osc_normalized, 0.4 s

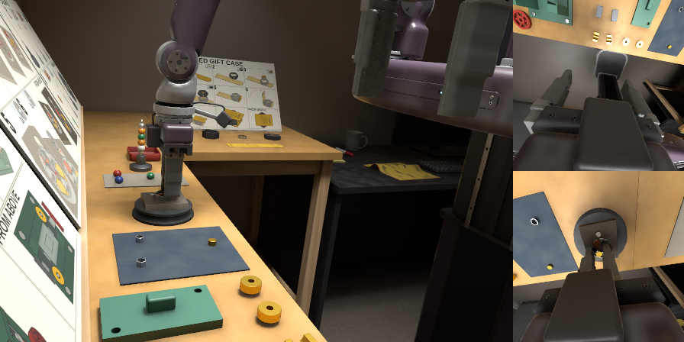R 459 -224 53, 0 0 -100, 1 -100 0, 18. L 357 210 287, 0 0 -100, 0 -100 0, 94. Base. Camera 600 475 304, -39 -88 -28, -92 37 10

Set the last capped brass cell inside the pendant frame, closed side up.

[-0.031, 0.114, 0.075, 0.009, 0.012, -0.020, 0.61, -0.001, -0.002, 0.001, 0.000, 0.000, 0.000, -1.00, 0.000, 0.000, 0.000]
